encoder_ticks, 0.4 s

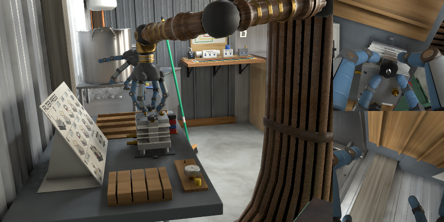R joints 93 80 -103 137 35 -77 8, 581 -505 198, 57 -29 -77, 67 71 22, 150, tips 0 -85 179, 146 0 157, 0 85 179, -146 0 157. L joints 8 84 -96 95 83 -84 128, 588 -149 147, 0 0 -100, -76 -65 0, 58, tips 0 39 179, 38 0 179, 0 -39 179, -38 0 179. Torso joints 452. Base. Camera 1141 1104 484, -43 -86 -25, -89 46 -4
3109,2960,871,3603,2443,1169,2138,150,0,-85,179,146,0,157,0,85,179,-146,0,157,2139,3004,952,3129,2997,1090,3507,58,0,39,179,38,0,179,0,-39,179,-38,0,179,452,0,0,2048

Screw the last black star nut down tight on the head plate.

3109,2960,872,3603,2444,1169,2138,149,0,-85,179,145,0,158,0,84,179,-147,0,157,2140,2987,969,3128,2983,1072,3886,36,0,28,179,27,0,179,0,-27,179,-28,0,179,451,0,0,2048
